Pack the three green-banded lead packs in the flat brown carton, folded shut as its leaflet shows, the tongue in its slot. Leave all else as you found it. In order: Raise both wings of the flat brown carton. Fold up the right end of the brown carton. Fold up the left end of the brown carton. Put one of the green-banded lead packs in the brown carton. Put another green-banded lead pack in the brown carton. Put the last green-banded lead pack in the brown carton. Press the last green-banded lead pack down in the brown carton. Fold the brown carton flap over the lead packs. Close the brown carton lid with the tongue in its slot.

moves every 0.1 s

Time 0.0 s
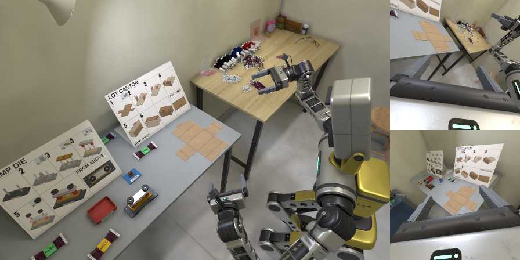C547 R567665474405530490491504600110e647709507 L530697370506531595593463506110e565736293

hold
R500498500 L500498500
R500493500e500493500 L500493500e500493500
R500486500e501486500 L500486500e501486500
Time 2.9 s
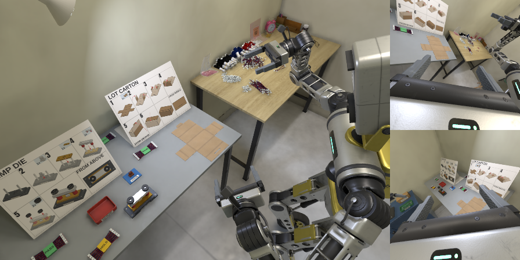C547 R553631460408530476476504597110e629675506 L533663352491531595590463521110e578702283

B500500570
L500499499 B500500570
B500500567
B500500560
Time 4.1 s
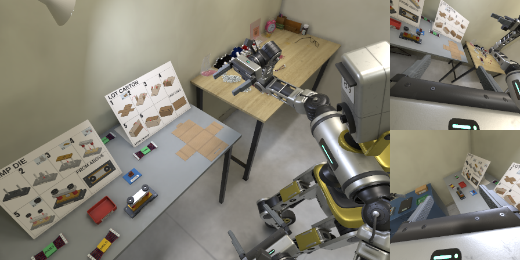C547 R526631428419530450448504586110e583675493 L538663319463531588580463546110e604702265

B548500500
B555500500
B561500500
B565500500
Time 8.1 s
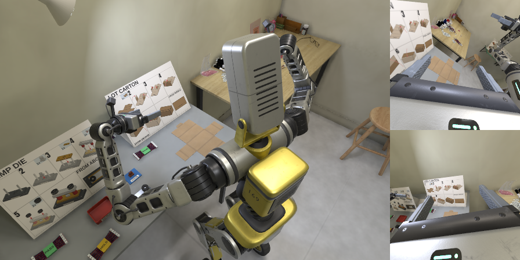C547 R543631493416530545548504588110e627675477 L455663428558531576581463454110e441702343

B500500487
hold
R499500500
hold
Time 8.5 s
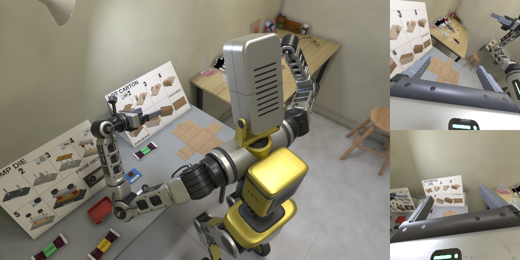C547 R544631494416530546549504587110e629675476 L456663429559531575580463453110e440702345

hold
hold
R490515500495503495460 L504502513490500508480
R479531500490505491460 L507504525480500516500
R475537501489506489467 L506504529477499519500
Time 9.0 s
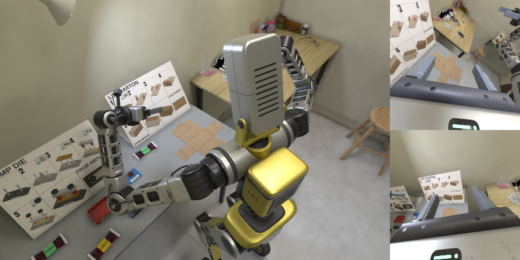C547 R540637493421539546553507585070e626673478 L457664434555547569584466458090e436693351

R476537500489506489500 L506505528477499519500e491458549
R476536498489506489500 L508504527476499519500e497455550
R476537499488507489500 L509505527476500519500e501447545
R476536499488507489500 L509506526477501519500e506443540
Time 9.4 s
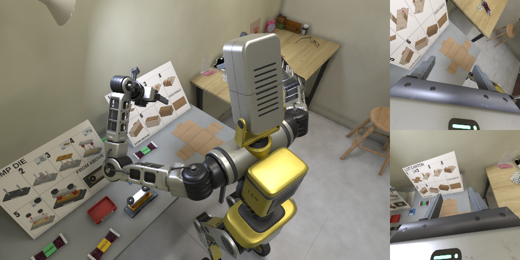C547 R529653493433559545562511577062e613673482 L461666446536581545592477468090e433673371

R476536498489506489500 L509509525477501518500
R476536498489506489500e475497505 L511514524478503517500e521454540
R477536498488506489500e477493504 L515520521480505516500e522459532
R477535498489506489500e478492503 L517527514486506512500e518473522
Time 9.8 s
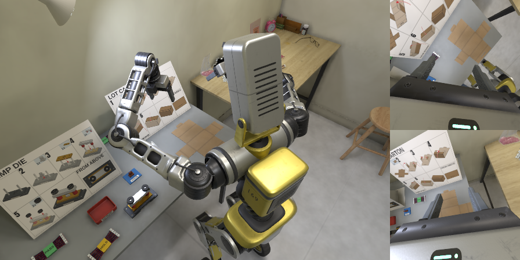C547 R520667493447575540570512570062e601672485 L464671456517597517595489470090e441653388

R476535497489506490500e475494502 L519535508492508507500e510489511
R476534497489506490500e475493502 L518542498501510500500e494508494
R477534497488506489500e471496500 L518545490509511495500
R477534497488506489500e468500498 L516545482516510490500
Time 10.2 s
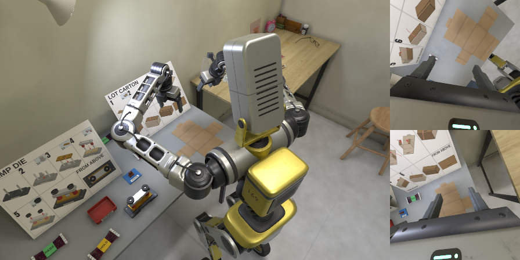C547 R509684491466590529579511560062e590670485 L473689457512599511590493457090e440655387

R476534497489506489500e468499497 L515542478521509486500e474549448
R477534497489506490500e469495496 L512538474524508485500
R477534497489506490500 L510534473525508485500
R479534497490506491500 L509530473525507485500
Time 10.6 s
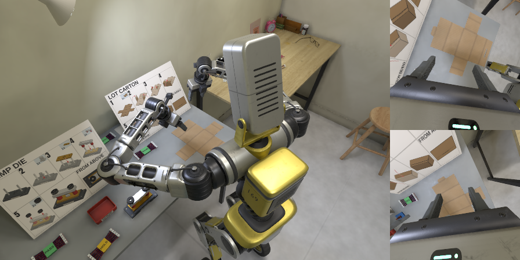C547 R500698490482597517585507552062e575669483 L478705448531588536583493445090e431674360

R481535497491505491500 L508529473524506485500
R482535498492505492500 L507530475522505486500
R483535498492505492500 L505533479520504488500
R488532499494503495500 L502535486514503492500
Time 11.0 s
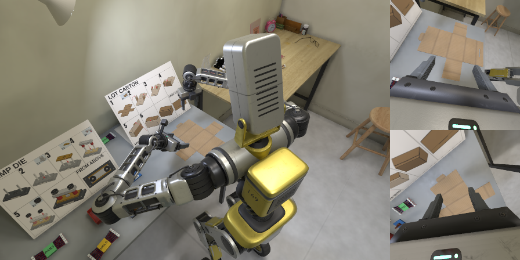C547 R490715489498600502590501543062e562673477 L482720436553560560576498435090e433683333

R494528499498501498500 L500535492508501496500
R499520500 L501527497
R500512500500500500500 L501517499501501500500
L500507500
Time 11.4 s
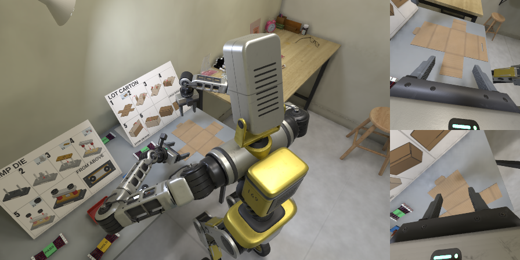C547 R489724489500600500591500542062e559676475 L482731434556553564575500434090e435687330

R500502500 L500502500500500500500
hold
hold
hold
Le496490504
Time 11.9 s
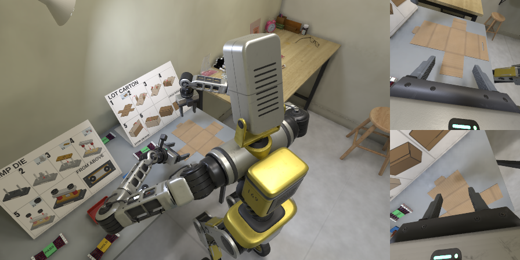C547 R489724489500600500591500542062e559676475 L482732434556553564575500434090e435687330

Le493483507
Le492480508
Le494484508
Le495485508
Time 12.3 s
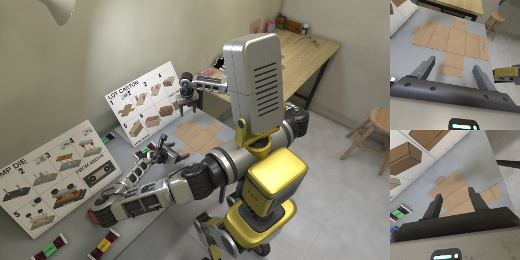C547 R489724489500600500591500542062e559676475 L482732434556553564575500434090e432680333

Le495484508
Le495483508
Le496484509
Le496484508
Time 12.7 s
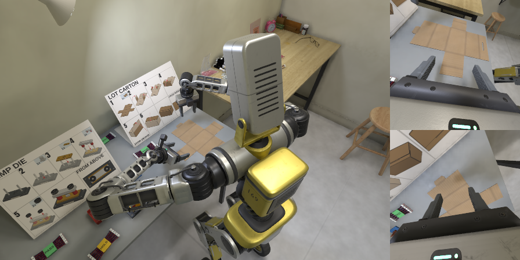C547 R489724489500600500591500542062e559676475 L482732433556553564575500434090e430673336

R500500500 Le497485510
Le498488509
Le498487509
Le498487508
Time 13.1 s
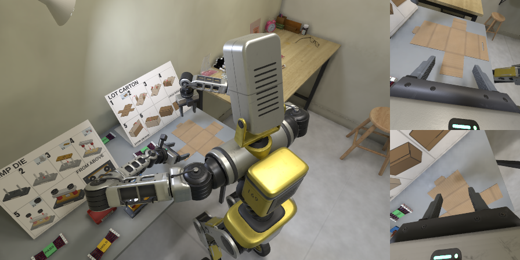C547 R489724489500600500591500542062e559676475 L482732433556553564575500434090e429667340

Le499489509
Le499490508
Le499491508
Le499492507
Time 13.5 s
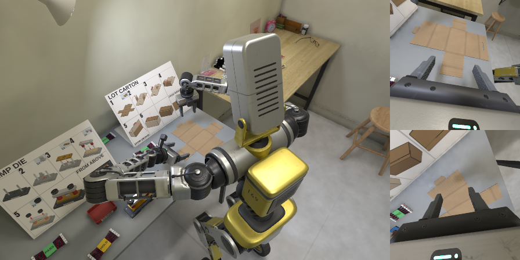C547 R489724489500600500591500542062e559676475 L482732433556553564575500434090e429662343

Re500500500 Le500492507
Re499501500 Le500492507
hold
hold
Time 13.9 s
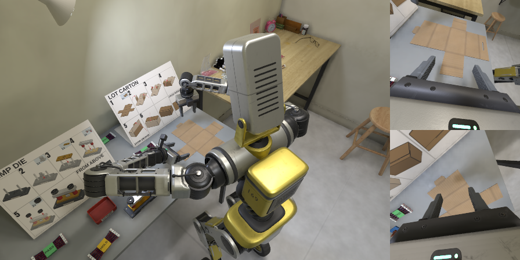C547 R489724489500600500591500542062e559676475 L482732434556553564575500434090e429659345

hold
hold
L501513501500500499500
L502526502
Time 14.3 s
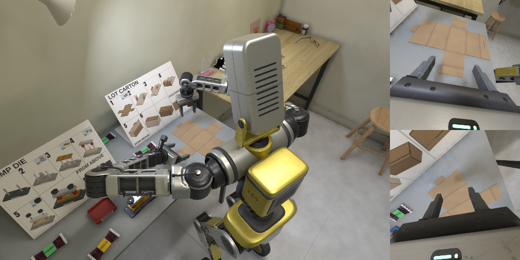C547 R489724488500600500591500542062e559676475 L483736434556553564575500434090e429661346

L501527501
L500520500
L500514499
L500511499
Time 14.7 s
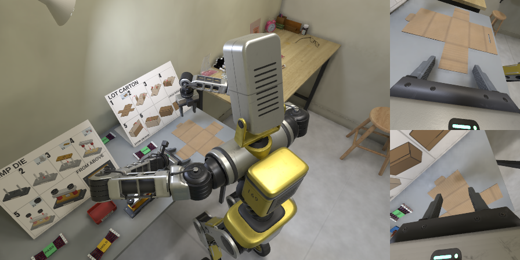C547 R489724488500600500591500542062e559676475 L483743434556552564575500434090e429670347

L500506500
L500506500
hold
hold
L500506500499500501466
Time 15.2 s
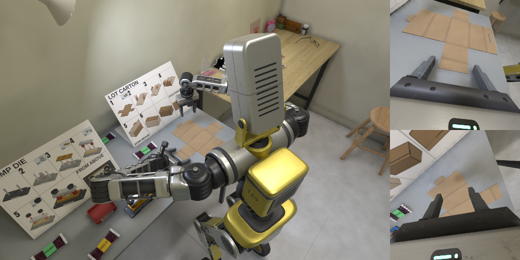C547 R489724488500600500591500542062e559676475 L483743434557552564575500434090e429671346

hold
hold
hold
hold
R500501501 L498502501
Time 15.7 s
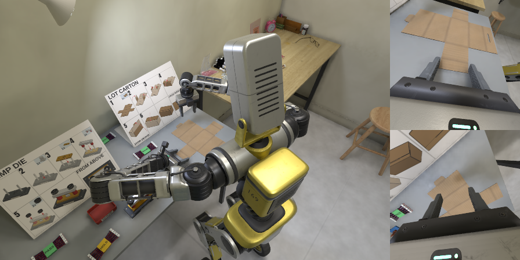C547 R489724488500600500591500542062e559676475 L483743434557551564575500434069e429671346

R501504502 L496499502499502501500
R501512502 L490498503499511500500e499486517
R500521501 L485498503500520500500
R500525500 L483499504500523500500e502496526
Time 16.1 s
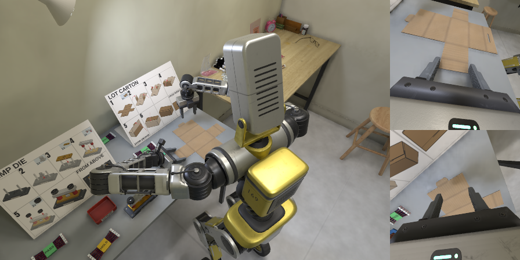C547 R489729489500600500591500542062e560679475 L479743435566552554564500423069e429666352

R500523500 L485500504500522500500e503505523
R499516500 L490501503500516500500e503506518
R500510500 L495502502500509500500
R500503500
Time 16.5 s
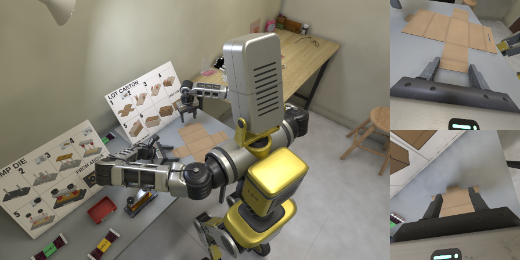C547 R489736489500600500591500542062e559682474 L475743436577552537543500410069e430668360

R500501500
hold
hold
R498510500
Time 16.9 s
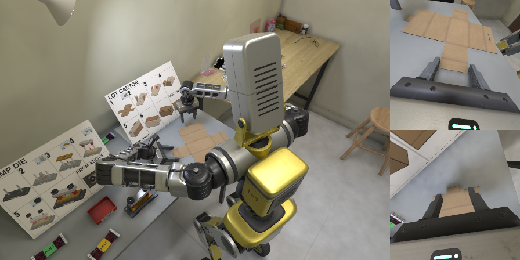C547 R489737489500600500591500542062e559682474 L475743436577552536543500410069e430668360

R497519500
R498520500
R499516500
R500513500
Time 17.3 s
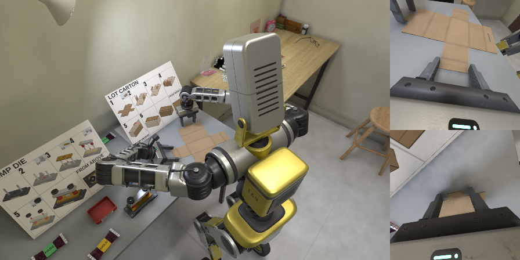C547 R488744489500600500591500542062e558685472 L475743436577552536543500410069e430668360

R500510500
hold
R500506500 L500501501
hold
hold
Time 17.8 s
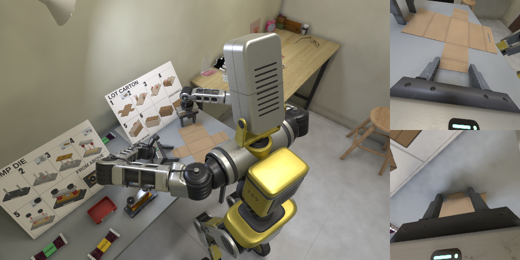C547 R488746489500600500591500542062e558685472 L475743436577552537543500410069e430668361

R500506500500500500469
hold
hold
hold
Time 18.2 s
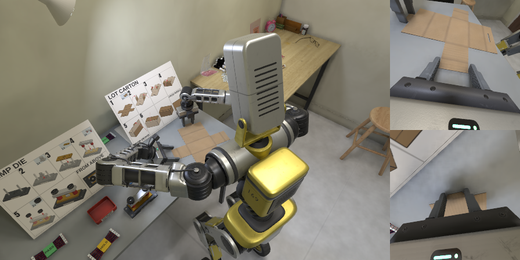C547 R488746489500600500591500543042e558685472 L475743436577552537543500410069e430668361

R500505500502500500500
R500502501511500504500
R501498501521500509500
R501497501526500512500
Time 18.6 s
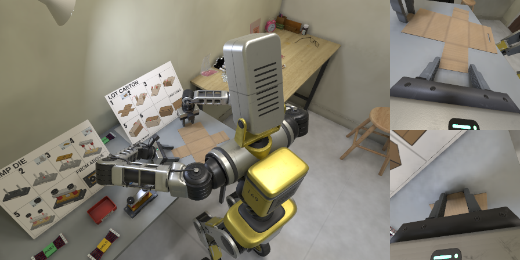C547 R488745489493598516591500543042e564687474 L475743436577552537543500410069e430668360

R501497500527500512500
R501498500526500511500
R501498500526500511500
R502498499526500512500
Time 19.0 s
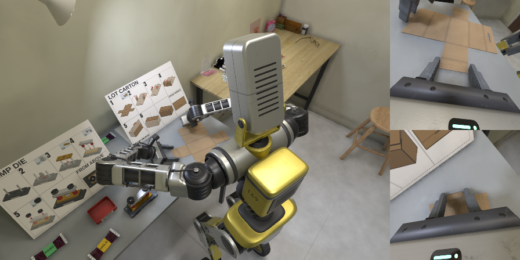C547 R488744489475582552590500543042e571689476 L475743436577552536543500410069e430668361

R502498499525500511500e500500500
R501499500515500506500
R500500501505500501500 L500500500500500500500
hold
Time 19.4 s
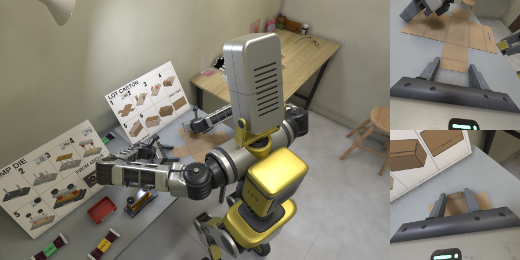C547 R488743488467564569590500543042e571690476 L475743436577552536543500410069e430668361

hold
R500501501501501500540
R501501501501501500540
R500500500500500500533
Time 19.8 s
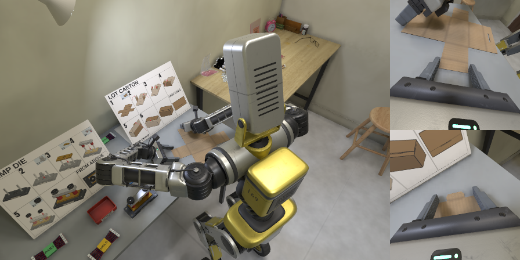C547 R489743489467564570591500542084e571690476 L475743436577552536543500409069e430668361

hold
R499498501494500497500e496487504
R499496504484500492500e494474508
R500494506477500489500e497474508
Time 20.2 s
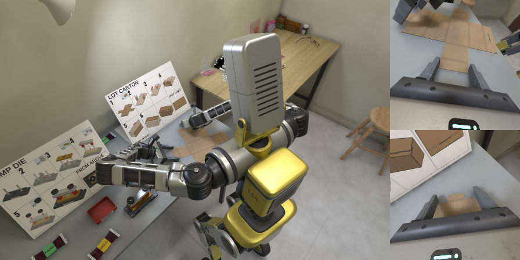C547 R488742490473576559591499543084e570684478 L475743436577552536543500409069e430668361

R505495509475500489500e500485505
R509498513474500489500e503494503
R515501517474500488500e502498501
R516503516475500489500
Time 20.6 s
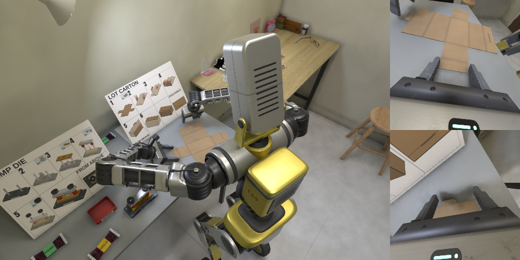C547 R493741496489596526591499542084e571680479 L475743436577552536543500410069e430668361

R515504513477500490500
R511506508482500492500
R506510502487500494500
R503510497492500496500
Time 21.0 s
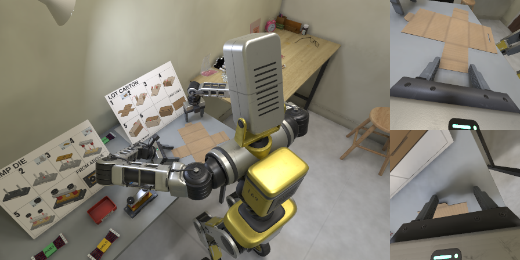C547 R497745498500600501591500542084e566680478 L475743436577552536543500410069e430668361

R503505494
R503500493502500501500
R503497495506500502500
R502496496509500504500
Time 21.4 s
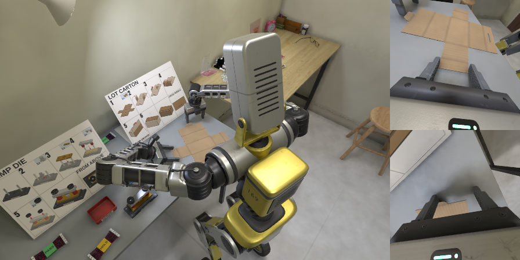C547 R498744496498600506591499542084e568681478 L475743436577552536542500409069e430668361

R501496496513500507500
R501497496516500507500
R501497496515500507500
R501497495512499506500
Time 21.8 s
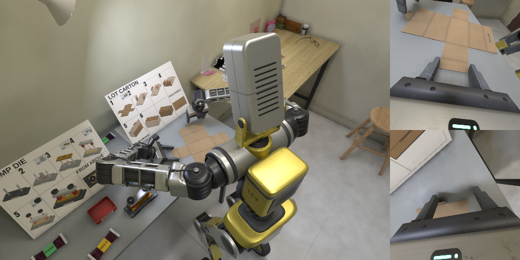C547 R499742495487595528591500542084e576681481 L475743436578552535541499409069e430668361

R502498493509499504500
R503500492
R503502490499499500500
R504505490493499496500
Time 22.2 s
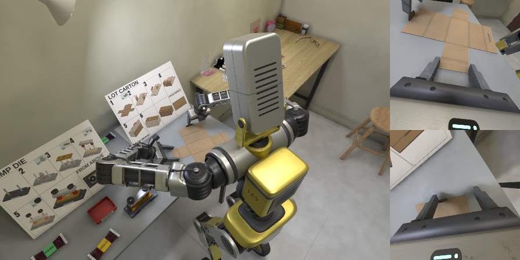C547 R500742492485594532591500542084e579681482 L475743436577552535542500409069e430668361

R504506492485500493500
R503506493482500492500
R502507494483499492500
R501506496488499494500
